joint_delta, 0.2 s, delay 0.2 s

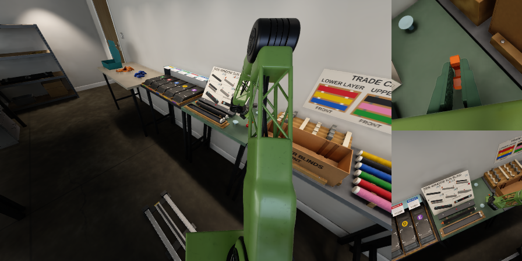R joints 9 40 109 97 -42 135, 855 -286 970, 20 -71 -68, -96 -28 1, 13. Torso joints 626. Base. Camera 25 191 1558, 77 -3 -63, -4 -100 0

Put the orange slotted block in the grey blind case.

R441513443565471424496 B500500500
